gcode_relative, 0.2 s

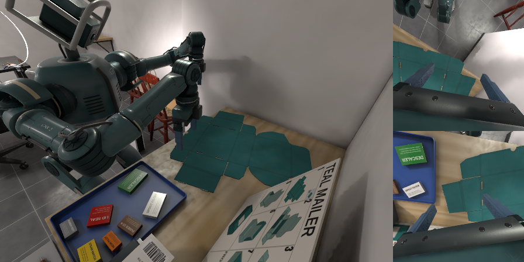R 471 -41 153, 0 0 -100, 0 100 0, 110. L 369 326 179, 0 0 -100, 0 100 0, 110. Base. Camera 660 -502 512, -27 78 -56, 94 33 1

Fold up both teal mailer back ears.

M100 (base) 34.1 3.0 1.9
